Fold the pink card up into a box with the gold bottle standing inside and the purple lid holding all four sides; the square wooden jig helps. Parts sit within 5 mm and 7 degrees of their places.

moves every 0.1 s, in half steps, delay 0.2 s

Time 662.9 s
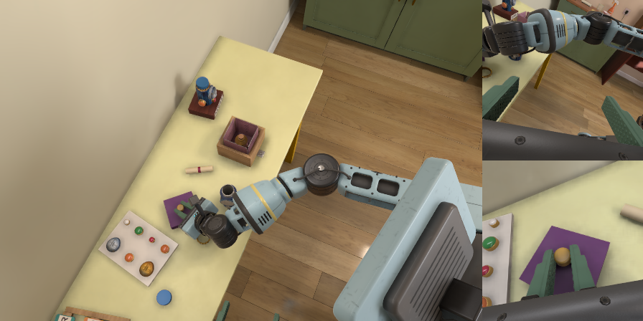C566 R445789332435558548559500581020e548743340 L502741256529535589595482477110e520767156

R502436501500494497500
R505422507500486497500
R513422516501478496500
R526436538500474494500
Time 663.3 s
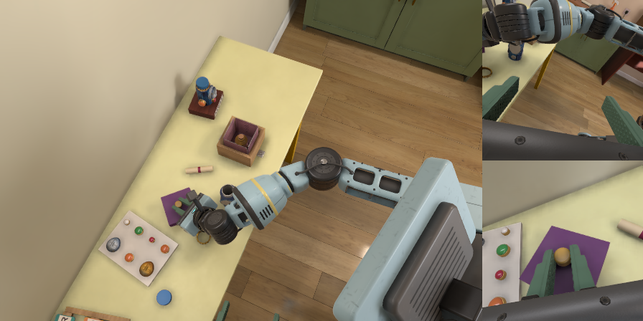C566 R445778332434559546556500583020e549738343 L502741256529535589595482477110e520767156

R537452555500470494500
R550470571501468493500e572476598
R558482580501468493500e582482595
R561488586499470492500e588488588
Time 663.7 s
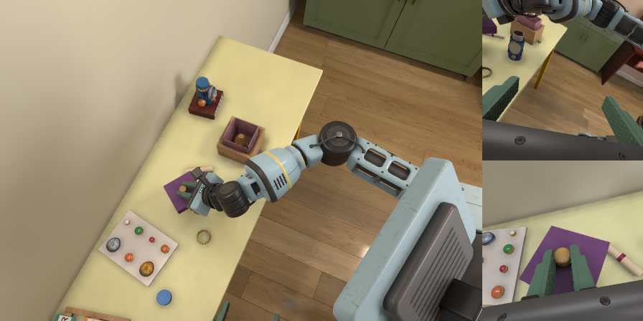C566 R450766339429561534541498591020e557731358 L502741256529535589595482477110e520767156

R561490586499470492500e590492576
R561488586500470494500e591494566
R561484586500468494500e587494555
R564488586499468492500e580496545
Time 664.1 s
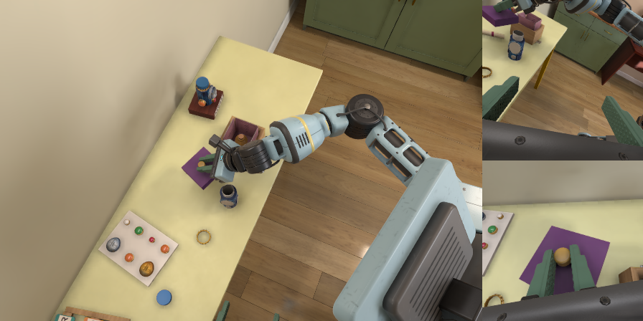C566 R465763359426566515517496599020e575728376 L502741256529535589595482477110e520768156

R561486583501470493500
R554492575501474493500
R546492563501476496500
R532494543501482496500
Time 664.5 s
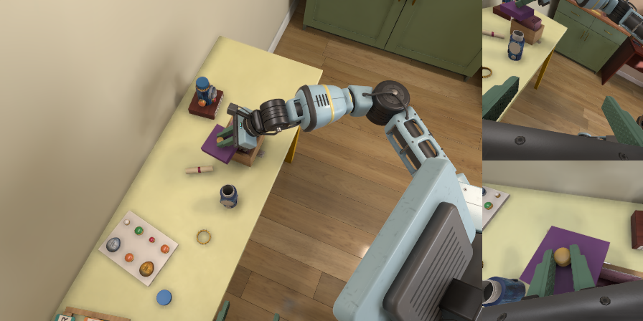C566 R479760377428569498494496600020e593727386 L502741256529535589595482477110e520768156

R521498525500490497500
R508498509
hold
hold
